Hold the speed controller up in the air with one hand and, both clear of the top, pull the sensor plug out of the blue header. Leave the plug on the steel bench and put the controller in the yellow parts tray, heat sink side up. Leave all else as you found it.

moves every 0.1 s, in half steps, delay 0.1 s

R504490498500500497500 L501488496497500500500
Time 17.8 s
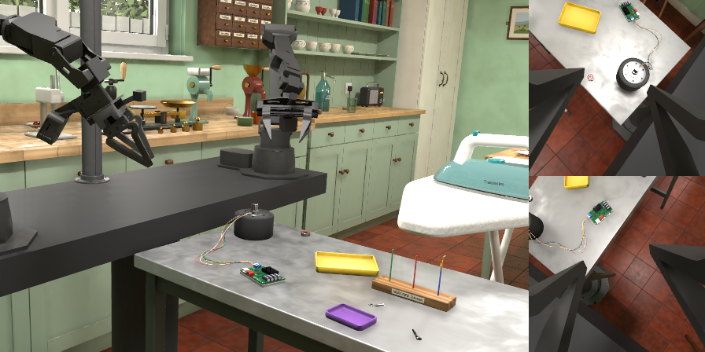C511 R455543478560580510510505401066 L512547584498571429402514517066

R510492503494494498500
R521494509486484501500
R537502518472466508500
R555514527459446516500
R567528534449430521500
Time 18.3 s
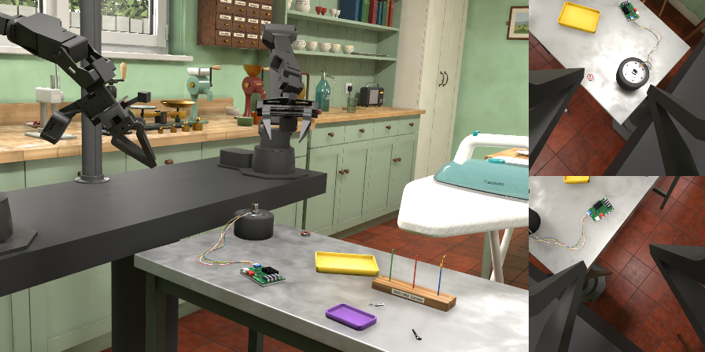C511 R457544479557581509517500401066 L512547584498571429402514517066

R572536538444422524500
R574540539443418523500
R576544539441416522500
R578548538441416522500
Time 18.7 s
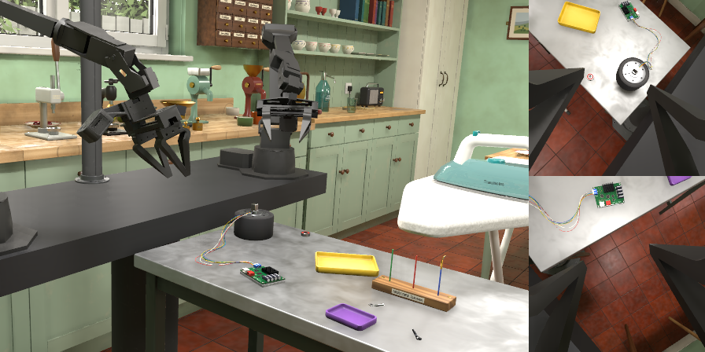C511 R467551485542591505556478420066 L512547584498571429402514517066

R578550538443416523500
R576552536443416523500
R578554538444414521500
R581556537444414521500
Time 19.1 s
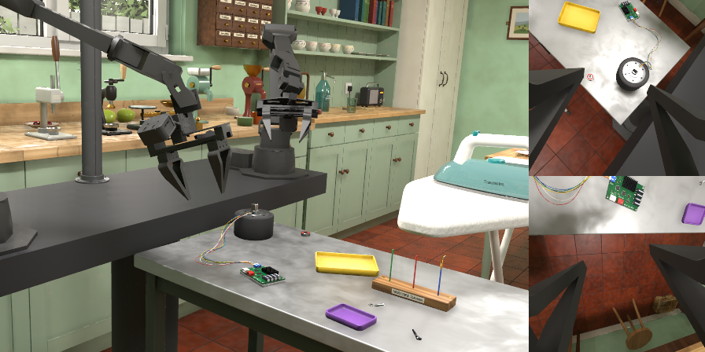C511 R478560491529595492588470464066 L512547584498571429402514517066

R582558539442414520500
R581562537442416520500
R581564537444416518500
R572556533450426516500
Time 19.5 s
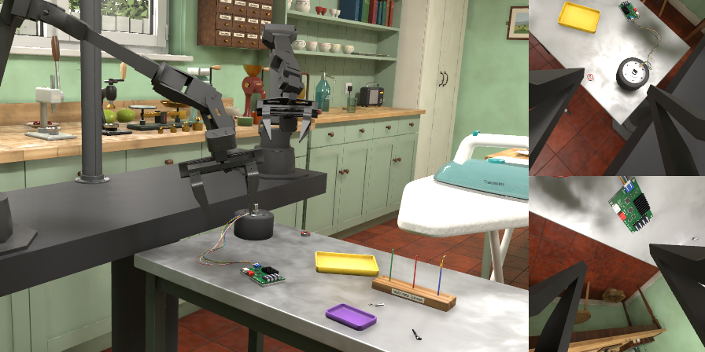C511 R489572497524594475596480518066 L512547584498571429402514517066

R559542525460442511500
R543522517475462505500
R528504510486480501500
R519492505
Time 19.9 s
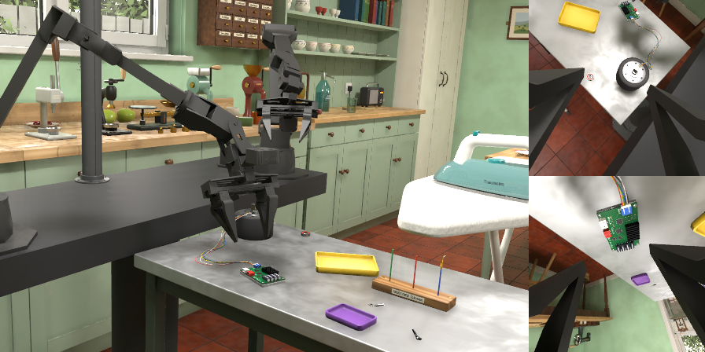C511 R498582501526589463584498554066 L512547584498571429402514517066

hold
hold
R514494499501500496500
R521506494505504494500
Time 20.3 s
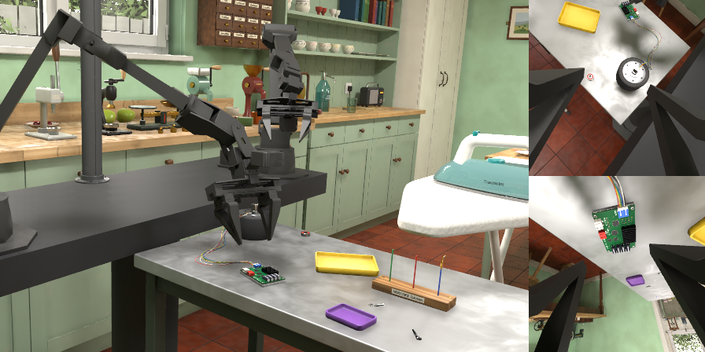C511 R499583501527588461582500557066 L512547584498571429402514517066

R530524486506506492500
R537542476509510492500
R538548472508510494500
R534544474
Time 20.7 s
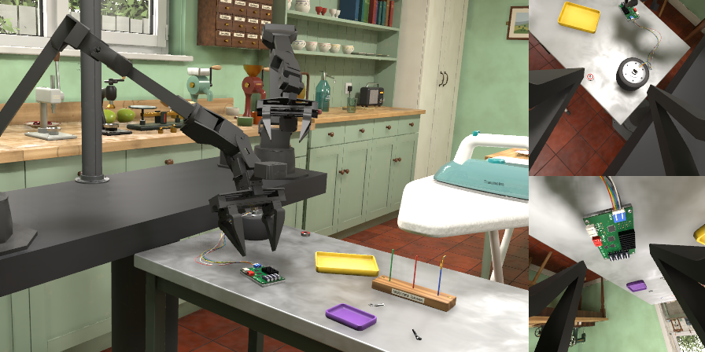C511 R502589499526589463584498554066 L512547584498571429402514517066

R529530480
R523518488
R521506494
hold
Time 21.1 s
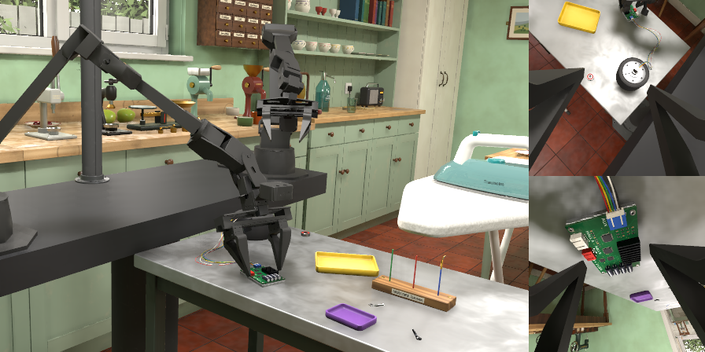C511 R504596496525590464585497552066 L512547584498571429402514517066

hold
hold
R514486499499500494460
R514486499499500494460
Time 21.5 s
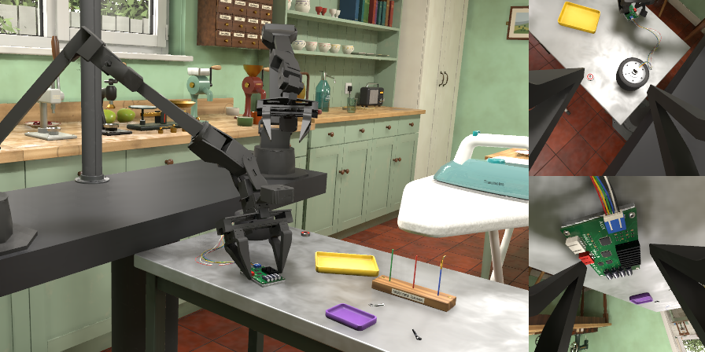C511 R505597496526590464585497552060 L512547584498571429402514517066

R514488499499500494460
R513488500499500494490
R513488500499500494490
R513468500501500493490 L502486481494500501500
R516440503502500491500 L502486460493498502494
R517414504508504491500 L504486423
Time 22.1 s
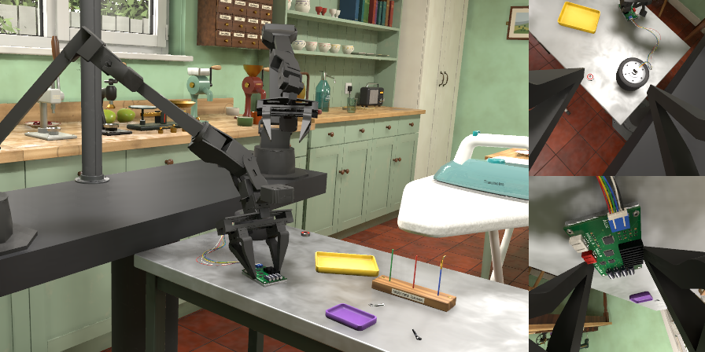C511 R505597496526589463585496552049 L512547584498571430402513517066

R519390505515514491500 L504492387493498505494
R524392509529530496500 L503498363493498505500
R521420512544548503500 L503504350495498506496
R520438516558560508500 L503504345495498506500
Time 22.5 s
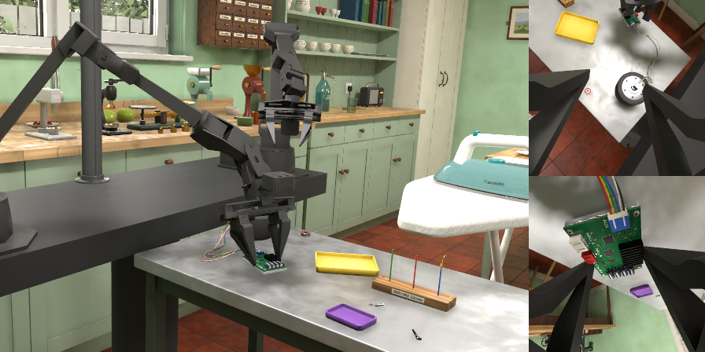C511 R505589497523592467588495547049 L513548571497570429402512516056

R522446521568564509500 L500504345494498508496
R521454525572562510500 L500504345495498509500
R523450526576558508500 L499502347495498509496
R524448527574550504500 L500502348
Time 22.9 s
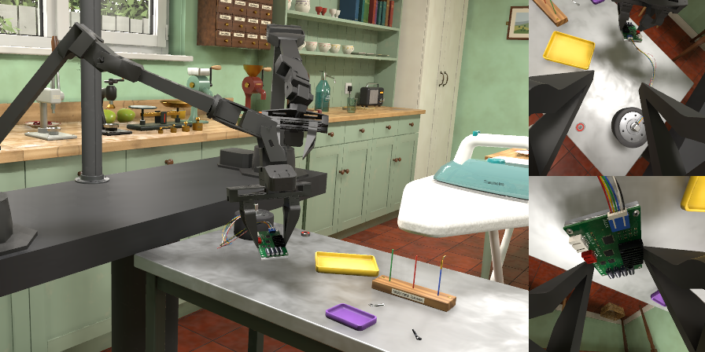C511 R507583500510599494599491513049 L514551547495570428401509515048

R525448526571542501500 L499500349496500505500
R522454521557530497500 L499500368495500503500
R519462515538520498500 L498496392
R515470510521510496500 L497490428
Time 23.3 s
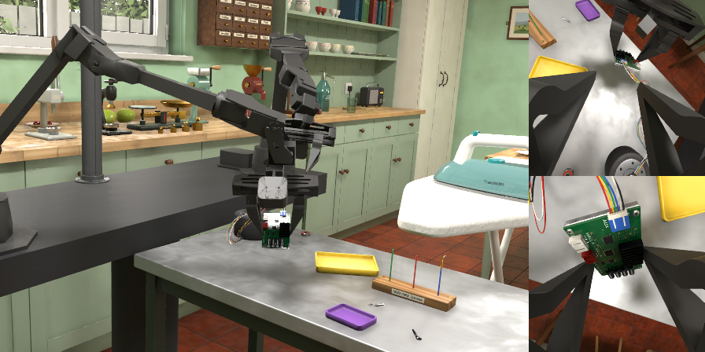C511 R509578503509595529599496485049 L514555524493570428401505514044

L496482458
R509480505 L496478479
hold
L498478490494500501494
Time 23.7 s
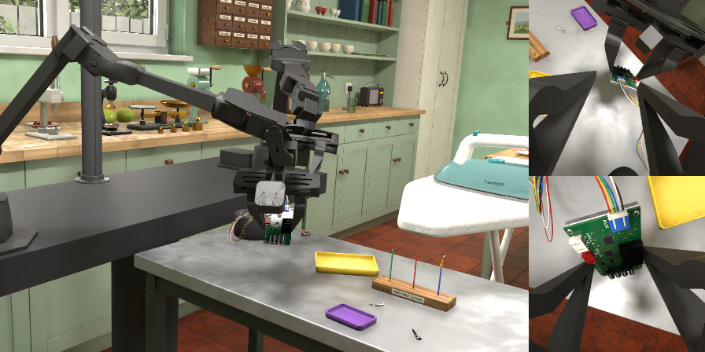C511 R510576504510593537598498480049 L514556516493569428401505514044

L493480489496502499500
L488484483493506496489
L481494476491510492500
L474508468490514487497
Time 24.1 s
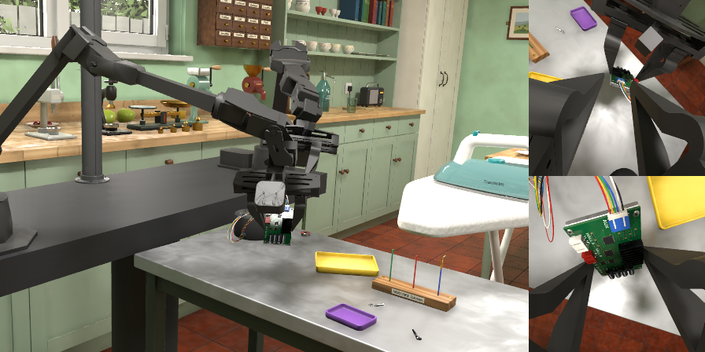C511 R510576504510593537598498480049 L514556515493569428401505514028

L474516466490512487500
L475516467490510490500
L484508472
L491500477
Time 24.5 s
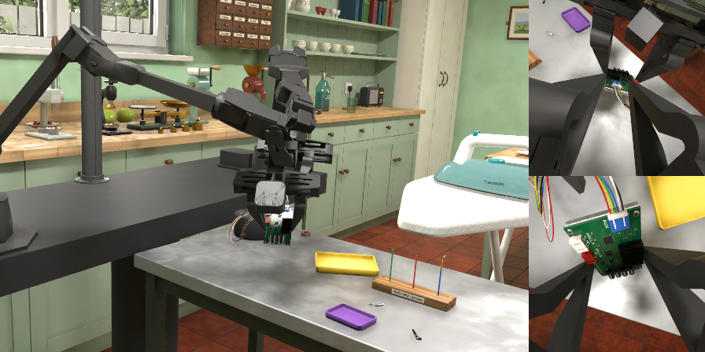C511 R510576504510593537598498480049 L510562512493568427403512521025

L497490482
hold
hold
hold
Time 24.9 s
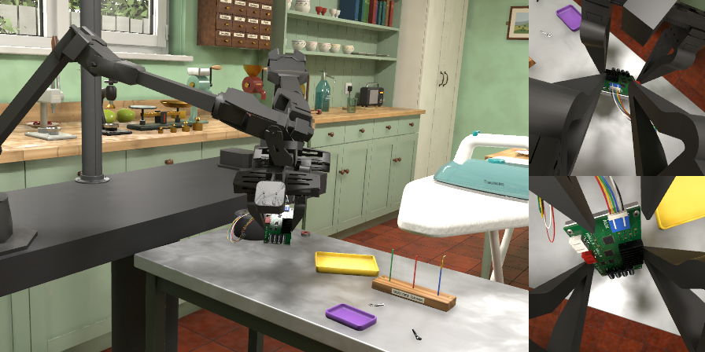C511 R510576504510593537598498480049 L509565510492568427403513522025

hold
L498472490
L500462497492500501500
L503454503
L504458508490500500500
L505460507
L505464497489498501500
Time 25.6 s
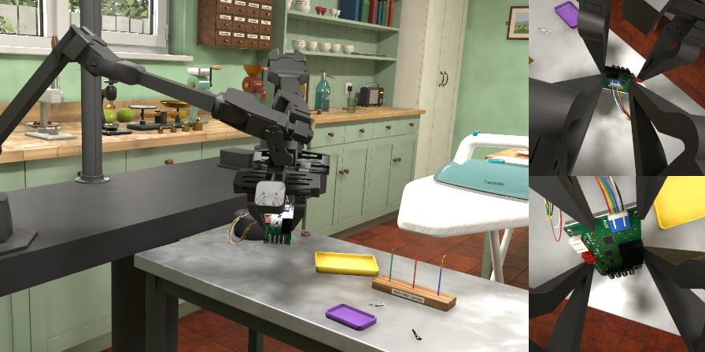C511 R510576504510593537598498480049 L509567511492569428403513523025

L506476489492498501500
L504476488
L504478488
hold
hold
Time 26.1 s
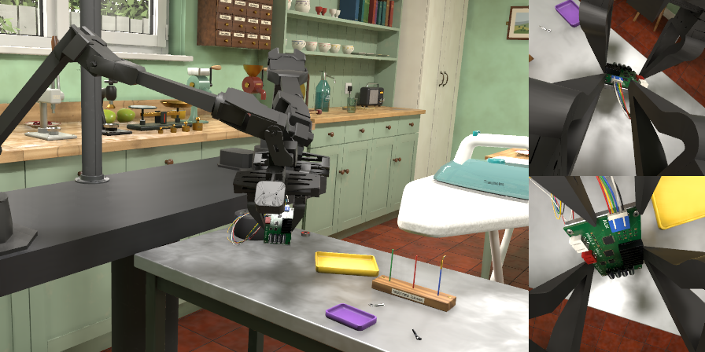C511 R510576504510592537598498480049 L509568511492568427403513522025

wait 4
L505478491494500501495
hold
L505478491494500501495
hold
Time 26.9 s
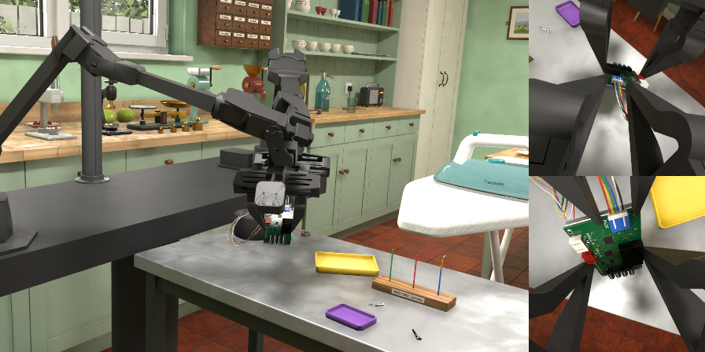C511 R510576504510593537598498480049 L509568511492568427403513522020

L503476490494498501495
hold
L502476491494498501497
hold
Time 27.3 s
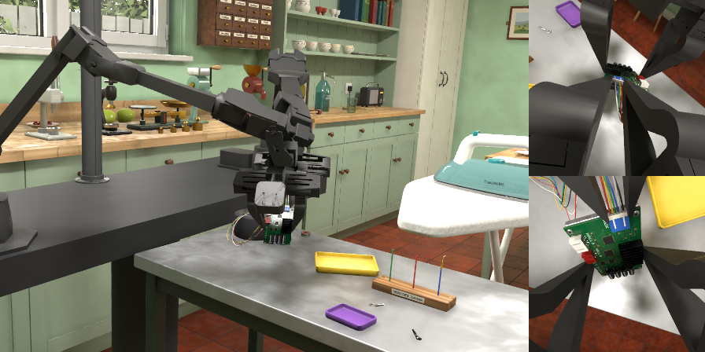C511 R510576504510593537598498480049 L510568511492568427403513522011

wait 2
R505488491501502496500 L505450494490500500500
R504494480500504497500 L509424495487500500500
R501500470500506500500 L511414496484498500500
R500504459499508502500 L512408495
R499506450 L513402490482498500500
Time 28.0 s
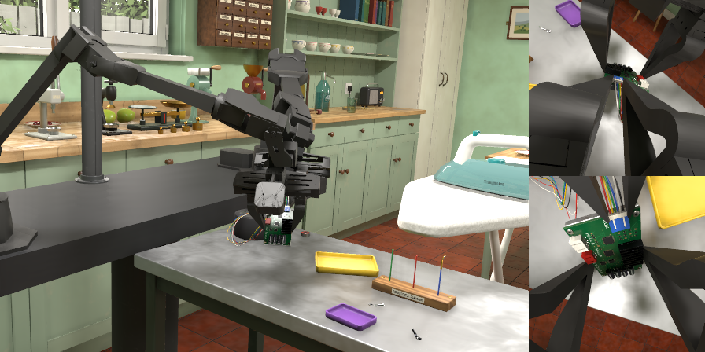C511 R510577504510592537598498480049 L510568511492568427403513522010

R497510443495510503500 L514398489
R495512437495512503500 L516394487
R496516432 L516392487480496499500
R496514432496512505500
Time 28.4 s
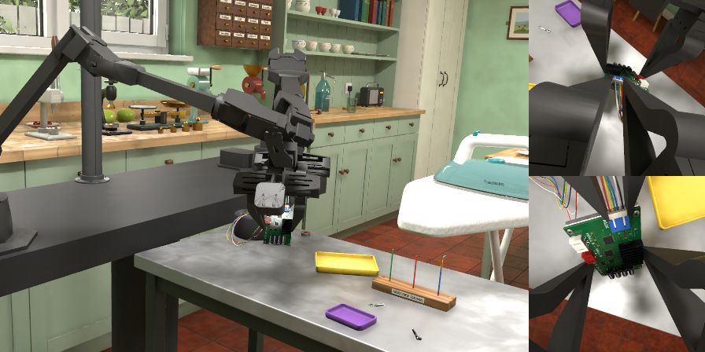C511 R510577504510592537598498480049 L509568511492568427403512523010

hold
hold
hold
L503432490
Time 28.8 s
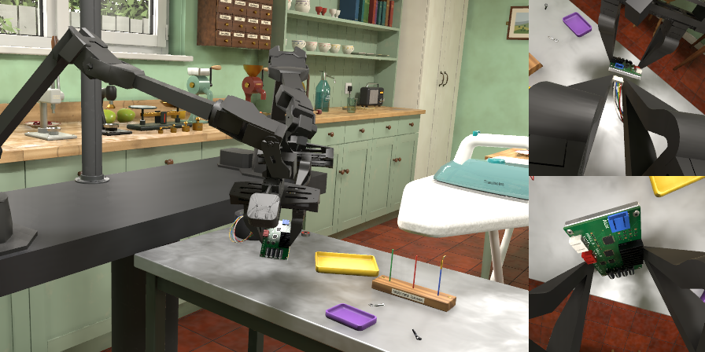C511 R509580495509593535597500474049 L511563511493566425403513521011

hold
hold
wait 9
L501476496498502499500
L499520502513506497500
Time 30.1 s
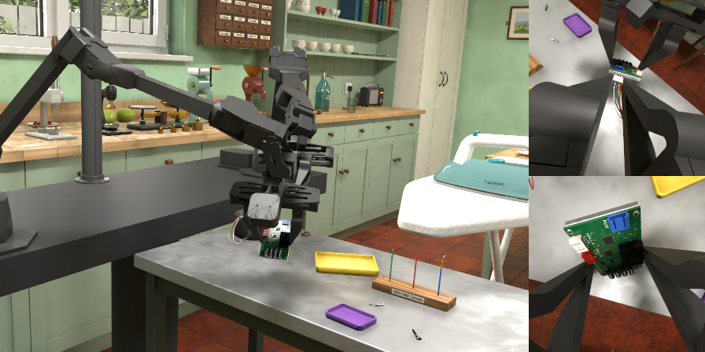C511 R509580495509593535597501475049 L511563511493565425403514521010

L493570512529510496500
L488614524543512494500
L487624528549512494500
L487614525546510491500
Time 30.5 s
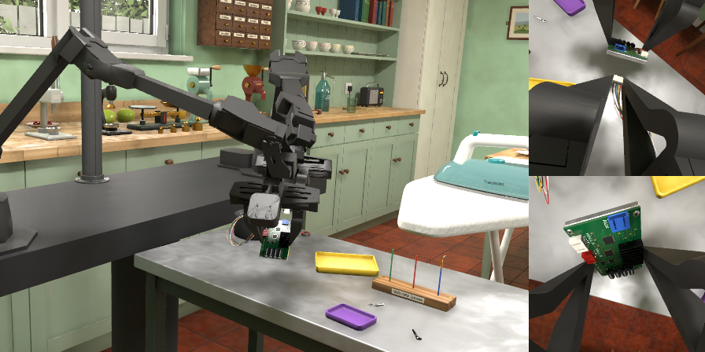C511 R509580495509593535597501475049 L510573513491576435404512527010

L487590513533508494500
L489564501519506495500
L493534489
L497512485498500499500
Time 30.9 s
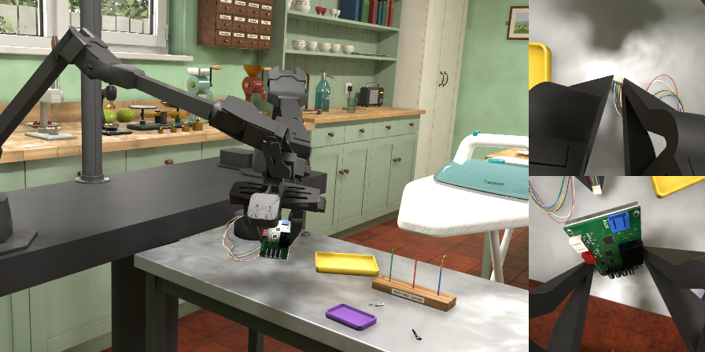C511 R509580495509593535597501475049 L509593517491589455406508534010

L498496483
hold
hold
hold
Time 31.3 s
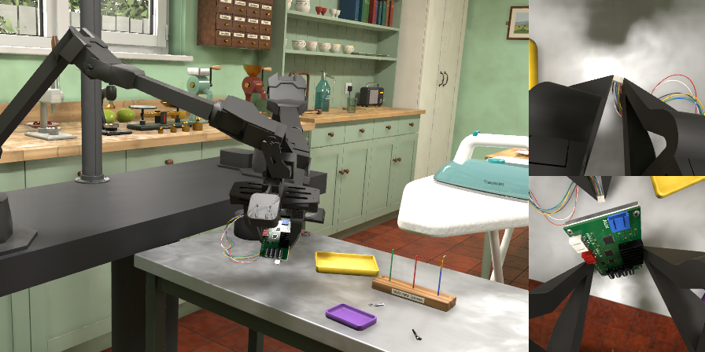C511 R509580495509593535597501475049 L509597517492590457406508534010

hold
L496480489493500499518
hold
hold
L496480492
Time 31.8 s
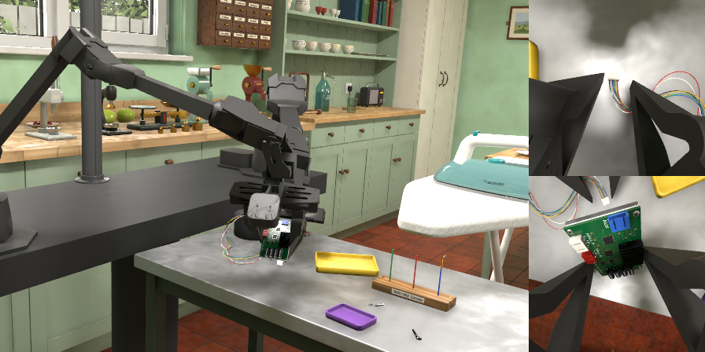C511 R509580495509593535597501475049 L509597516492589456406508533028

L496474492
L500450490494500501500
L502424488492500501500
L503398490
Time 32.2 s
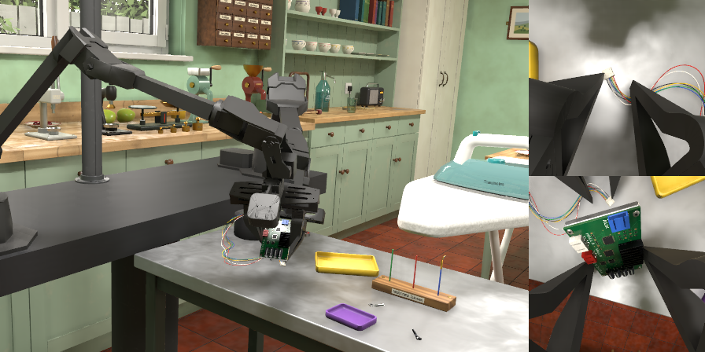C511 R509580495509593535597501475049 L509597516492589456406508533028

R507486504498498496500 L505374491
R518482507495490491500 L502362501487500500500
R531480513490478481500 L500368518
R548478524482458472500 L498384540490498497500
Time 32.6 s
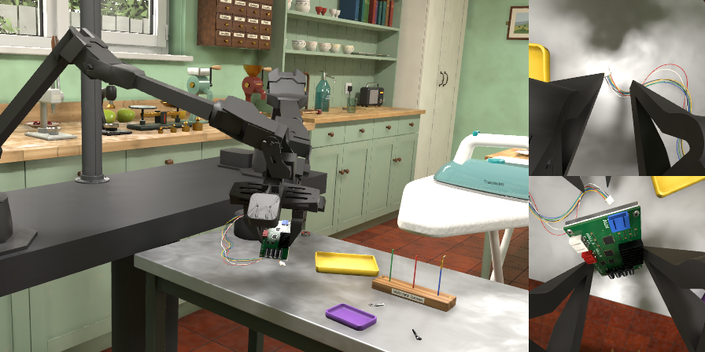C511 R509580495509593535597500475049 L509589517492589456406508534028

R559480535472440464500 L499394558
R567482544465428461500 L499404571490498497500
R570486547463420460500 L497412580490498497500
R573488547460418460500 L497416586491498495500
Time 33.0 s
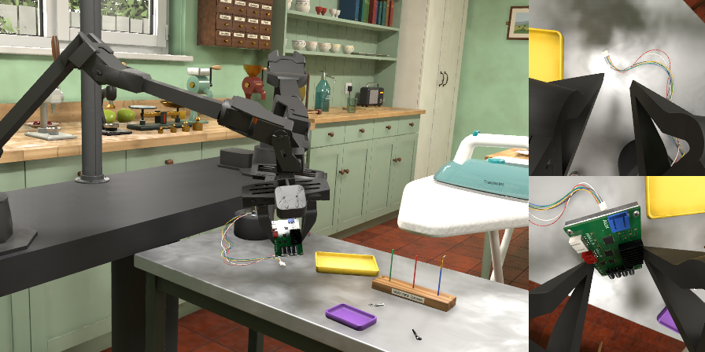C511 R516580499514596526599485505049 L509579527493590456406509533028

R574490542459420461500 L496420587491498495500
R574492539458422463500 L495422589491498495500
R574492539457422465500 L493424590
R574494542457420465500 L495428591
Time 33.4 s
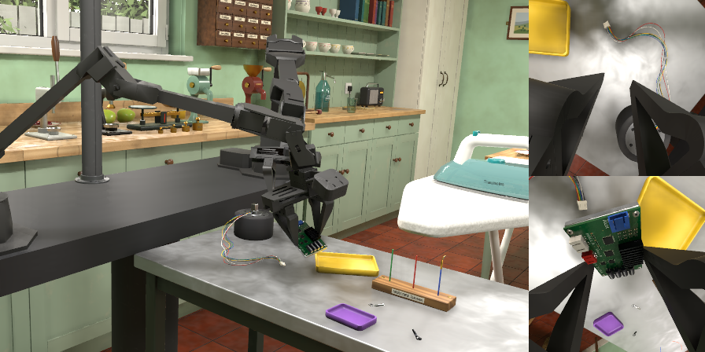C511 R525582506522597513581474553049 L509572542496590456406511532028

R575496544455420466500 L495430591493500496500
R574498545455422466500 L496434587
R573500544454426468500 L497438580493500496500
R562496538462438471500 L497446564493500496500
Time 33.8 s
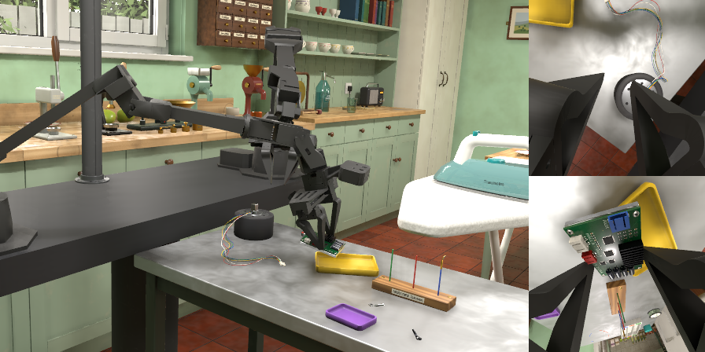C511 R535585512534594502544482588049 L508566557498590456406513531028

R551492529469454478500 L498454547
R536484516483472483500 L498464527494500498500
R525478507
hold
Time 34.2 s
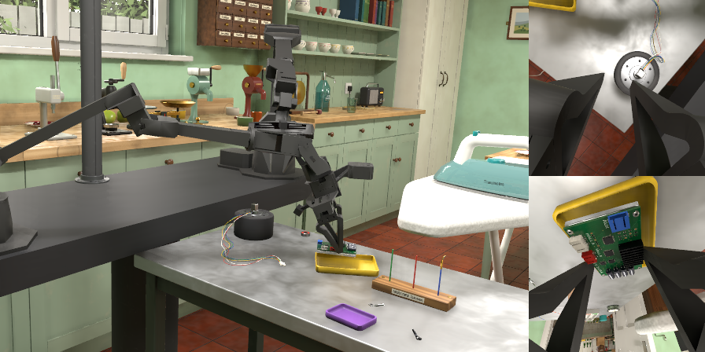C511 R542588517543590497514497599049 L508562566499590456406514531028

hold
R517476498501500493500
R521482496502500494500
R527490496502500494500
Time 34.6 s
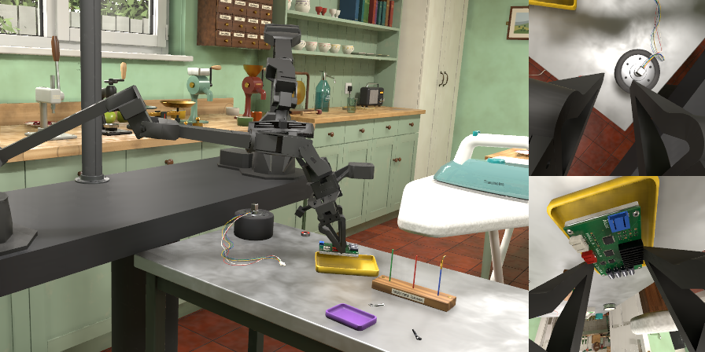C511 R543588517544590497512497599049 L508562567499590456406515531028

R528498494504498493500
R525502495
R522502495
R520496498
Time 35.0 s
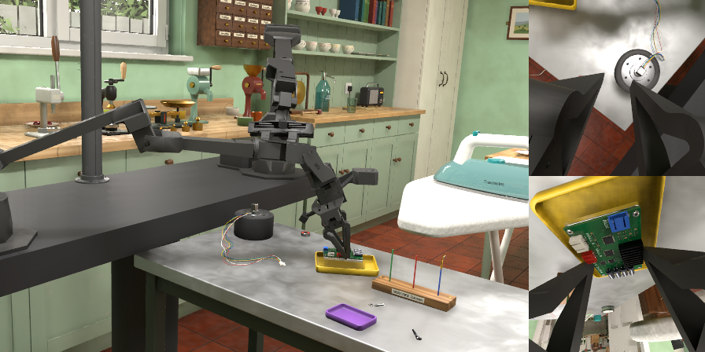C511 R546592517545589498511497599049 L508562567499590456406515531028

R516490500502502491500
R513484500
hold
hold
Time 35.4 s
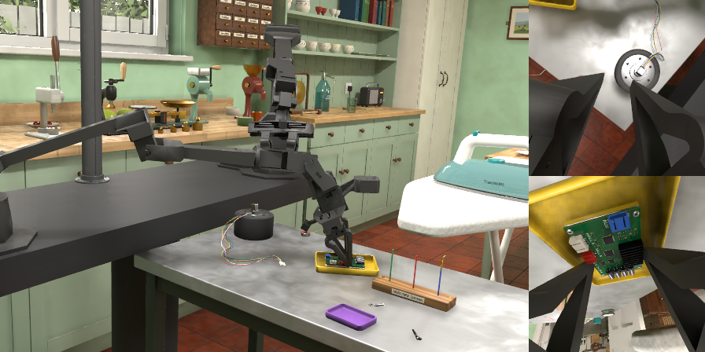C511 R547595517546589498512496599049 L508562567499590456406515531028

hold
R510474500501500496511
hold
hold
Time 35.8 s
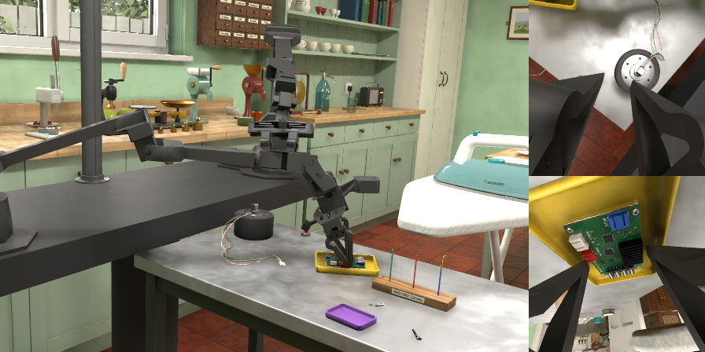C511 R547595517546589498512496599060 L508562567499590456406515531028

hold
R512458502502500491500
R517424504502500488500
R519392502503500487500
